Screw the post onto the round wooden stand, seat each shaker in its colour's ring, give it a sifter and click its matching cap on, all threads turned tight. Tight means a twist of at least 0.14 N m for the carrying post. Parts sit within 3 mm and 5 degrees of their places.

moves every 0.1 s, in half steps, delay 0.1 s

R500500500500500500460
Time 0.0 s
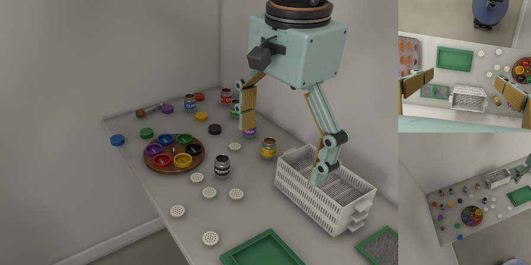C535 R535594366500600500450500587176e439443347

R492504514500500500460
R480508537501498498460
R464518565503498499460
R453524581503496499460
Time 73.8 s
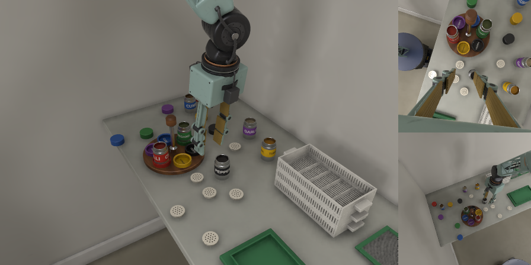C535 R511636434490599510575501566060e452466387

R607508539491488491500
R600508555492488489500
R592508569494488490500
R589510575497488489500
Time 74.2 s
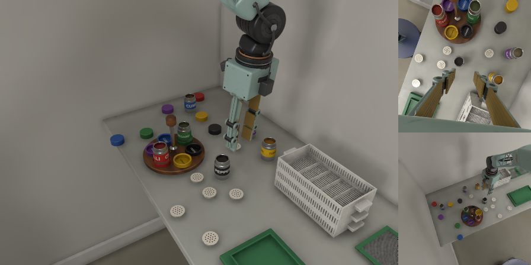C535 R532637442493600504569502573060e460480394

R587512578497488489500
R581518572497490489500
R571528565497490489500
R553536548500492491500
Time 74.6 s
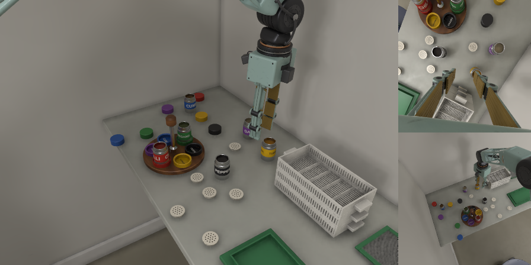C535 R550639457496600500563502578060e467497404

R534540530
R516532513
R505518507503500495500
hold
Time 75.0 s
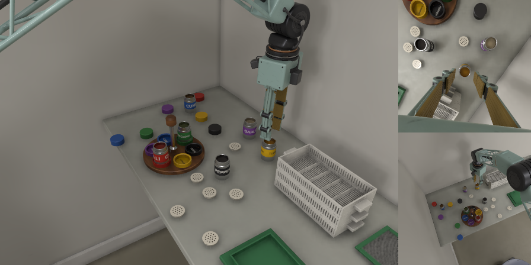C535 R556646462498600500561501579060e470504407

R500500500
hold
R498510499
R497530496
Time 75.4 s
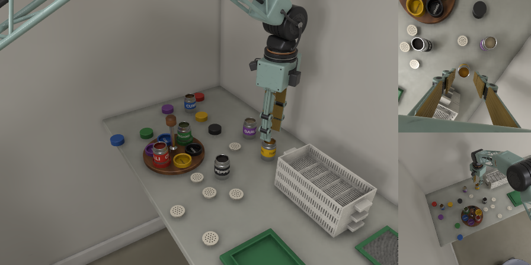C535 R556646462500600500561500580060e469503407

R497544496
R499540497
R498524499
R500512500
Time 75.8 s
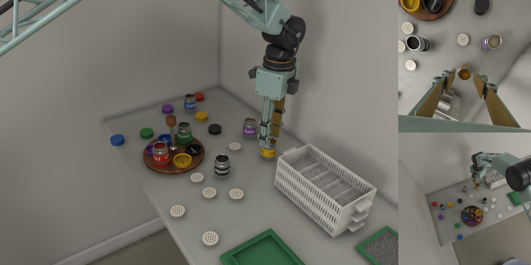C535 R555653462500600500561500580060e471506408

hold
hold
R500500500500500500460
R500500500500500500460
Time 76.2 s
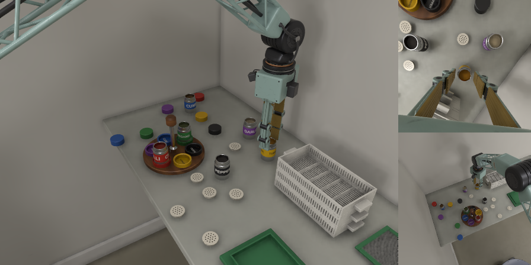C535 R555654462500600500561500580060e471507408

R500500500500500500460
R498500499500500500460
R500500500500500500460
R500500500500500500490
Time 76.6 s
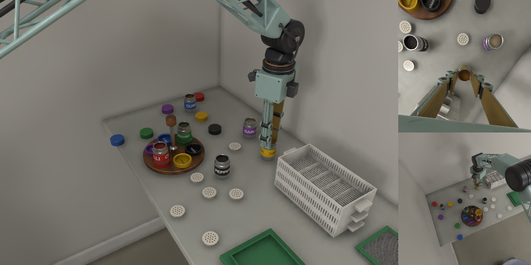C535 R555654462500600500561500580041e471507408

R495488502500500500490
R484470505500500500490
R461456513
R435456519
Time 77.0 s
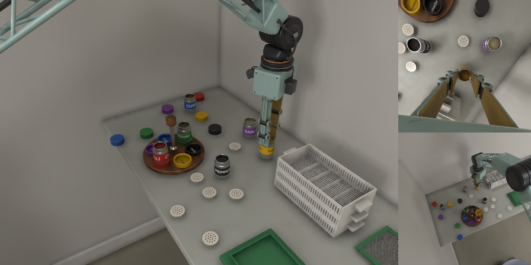C535 R552649463500600501561499579041e468501408

R411464524
R401472525
R398480523498498503500
R397484516
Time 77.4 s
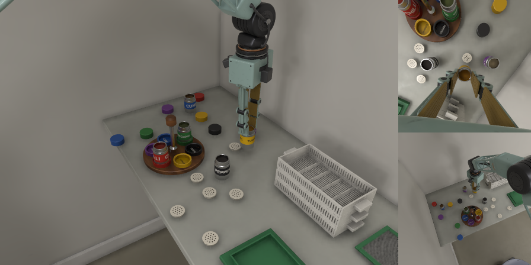C535 R532644468502600501560498580041e456487410

R396484506
R396484493
R397486479
R401486468
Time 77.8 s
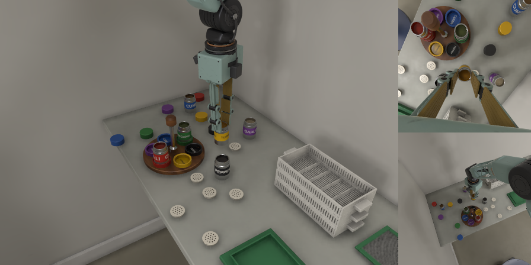C535 R511641467502600501560498580041e444475411

R404486458
R408488451
R415498451
R428510457
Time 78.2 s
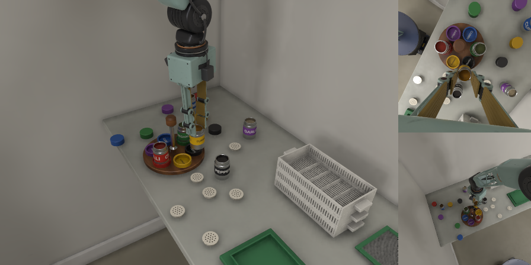C535 R492639458502600501560498580041e434463406

R447522468
R469528483
R486524492
R497514498
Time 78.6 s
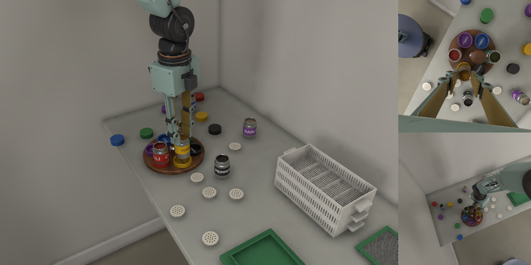C535 R484644453500600500560500580041e433463407

hold
hold
hold
R500508500
R501518498
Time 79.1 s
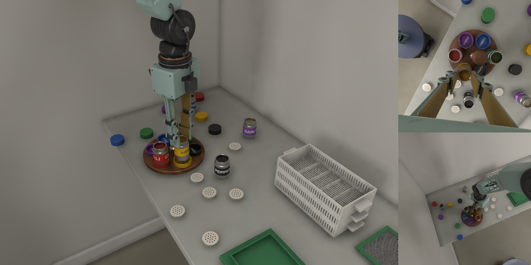C535 R484644453500600500560500580041e434463407

R501524498
R500522500
R500516500
R500512500
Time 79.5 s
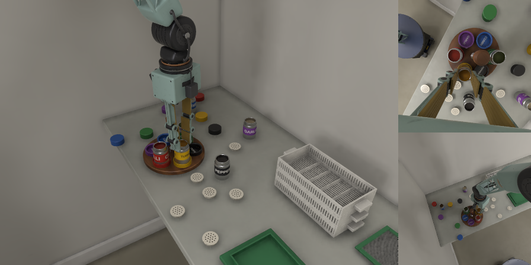C535 R484649453500600500560500580041e436466409

R500506500
hold
R500502500
hold
R500500500
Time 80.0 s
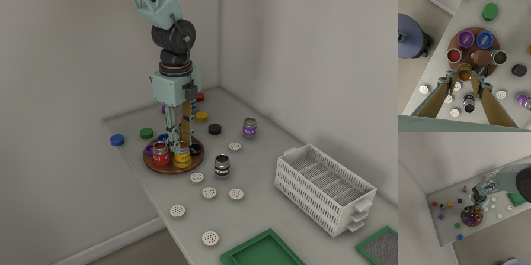C535 R484650453500600500560500580041e436466409

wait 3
R500500500500500500510
R500500500500500500508
hold
hold
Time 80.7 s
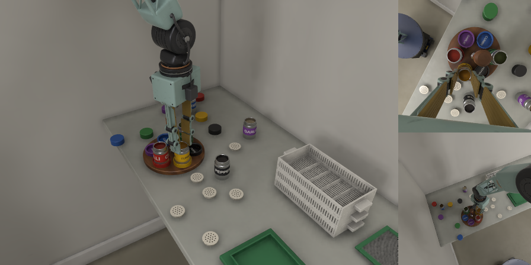C535 R484650453500600500560500580050e436466409

R500498500
R503484499
R505464498500500500510
R520448493
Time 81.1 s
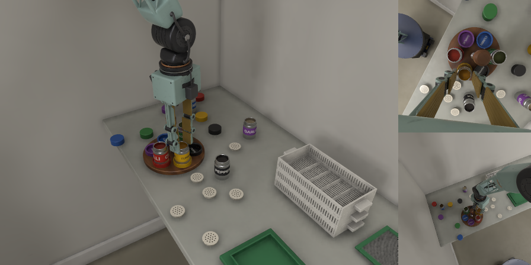C535 R484646453500600500560500580050e435464408

R535446487
R556464478
R573482472
R585504467
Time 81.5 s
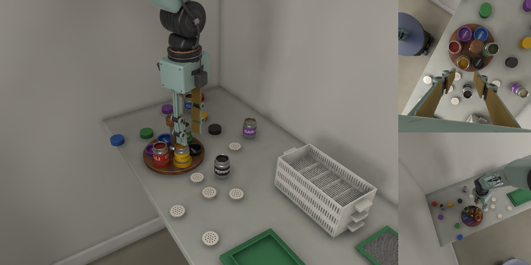C535 R495638449500600500560500580060e437462401

R590516465
R581524469
R567526473
R547526481
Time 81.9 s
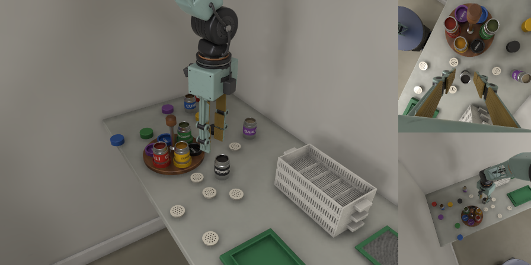C535 R511642442498600500560501580060e448469398

R532526488
R516518495
hold
R497502501
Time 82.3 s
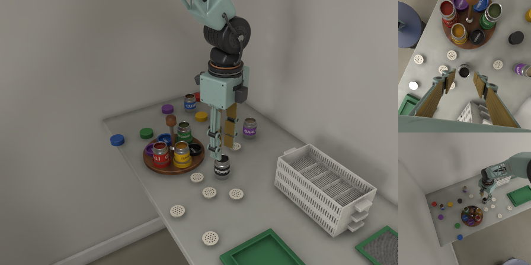C535 R516646441499600500560500580060e452472397

R497500501
hold
hold
R500522500
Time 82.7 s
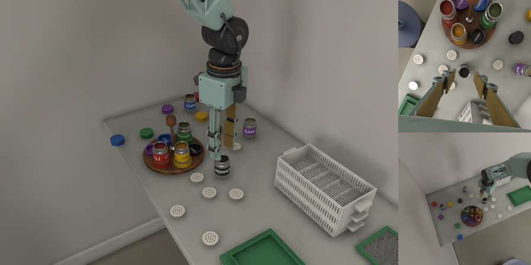C535 R515646441500600500560500580060e451472398

R499540497
R501546498
R500530500
R500516500
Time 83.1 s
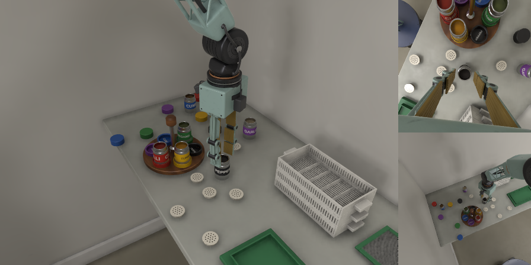C535 R515653440500600500560500580060e454477400

hold
hold
R500500500500500500460
R500500500500500500460
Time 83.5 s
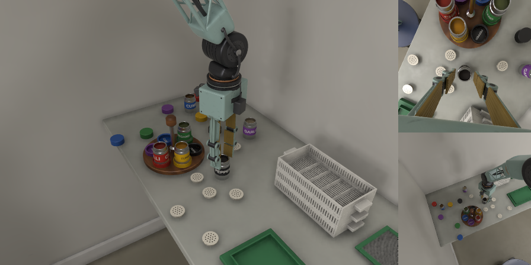C535 R515654440500600500560500580058e455477400

R500500500500500500460
R500500500500500500460
R500500500500500500490
R500500500500500500490
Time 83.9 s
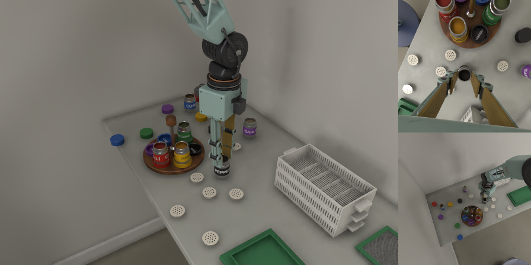C535 R515654440500600500560500580042e455477400

R499496502500500500490
R500476512
R500456525
R500448553
R497456579
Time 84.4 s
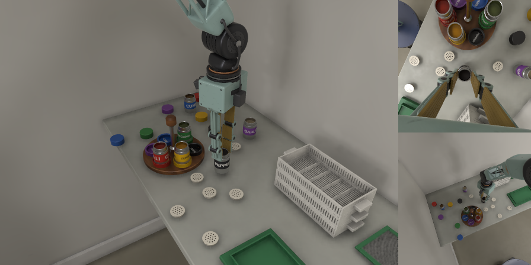C535 R515647446500600500560500580042e451474401

R485466592
R468470587
R441474570
R417478546
